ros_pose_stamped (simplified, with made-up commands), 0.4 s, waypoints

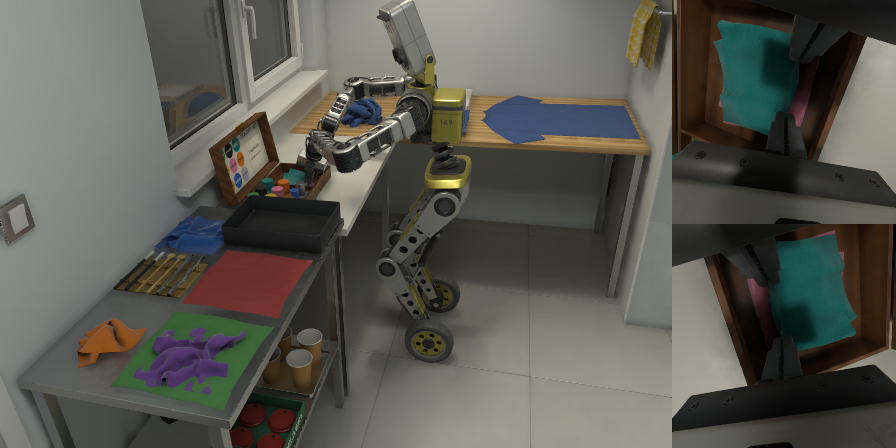R 448 112 38, 32 17 -93, 94 0 33, 2. L 448 199 39, 32 -17 -93, -95 0 -33, 2. Base. Camera -242 2148 959, 25 -84 -48, -96 -26 -5
right_pose: {position: {x: 0.4478, y: 0.1117, z: 0.0378}, orientation: {x: 0.685, y: 0.704, z: 0.179, w: 0.056}}
right_gripper: {position: 0.0023}
left_pose: {position: {x: 0.4482, y: 0.1989, z: 0.0390}, orientation: {x: -0.684, y: 0.705, z: -0.176, w: 0.056}}
left_gripper: {position: 0.0025}
base: {forward: 0.0000, left: 0.0000, turn_left: 0.000}

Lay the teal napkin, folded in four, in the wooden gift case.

right_pose: {position: {x: 0.4468, y: 0.1117, z: 0.0379}, orientation: {x: 0.685, y: 0.705, z: 0.176, w: 0.054}}
right_gripper: {position: 0.0000}
left_pose: {position: {x: 0.4477, y: 0.1991, z: 0.0390}, orientation: {x: -0.685, y: 0.706, z: -0.174, w: 0.055}}
left_gripper: {position: 0.0000}
base: {forward: -0.0002, left: 0.0000, turn_left: 0.000}
